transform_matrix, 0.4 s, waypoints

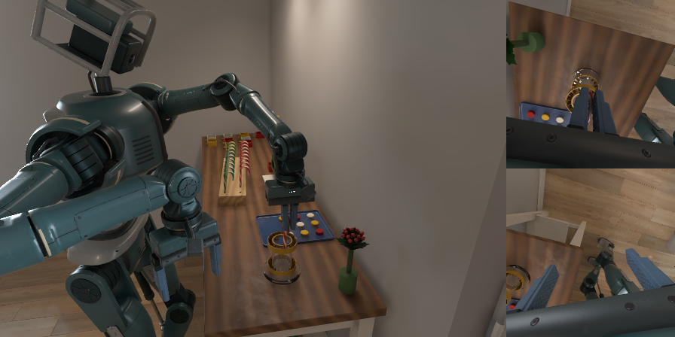R 302 -344 240, 1 0 -100, -77 -64 0, 96. L 495 -118 216, 0 1 -100, -98 -20 0, 8. Base. Camera 458 -819 679, -6 91 -40, 100 6 -3
right matrix: 0.641 -0.767 0.005 0.302 -0.767 -0.641 0.001 -0.344 0.003 -0.004 -1.000 0.240; gripper: 0.096
left matrix: 0.203 -0.979 0.001 0.495 -0.979 -0.202 0.008 -0.118 -0.007 -0.003 -1.000 0.216; gripper: 0.008
base: 0.000 0.000 0.000

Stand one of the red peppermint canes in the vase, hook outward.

right matrix: 0.642 -0.767 0.005 0.302 -0.767 -0.642 0.000 -0.345 0.003 -0.004 -1.000 0.240
left matrix: 0.202 -0.979 0.003 0.495 -0.979 -0.202 0.006 -0.118 -0.005 -0.004 -1.000 0.157; gripper: 0.005
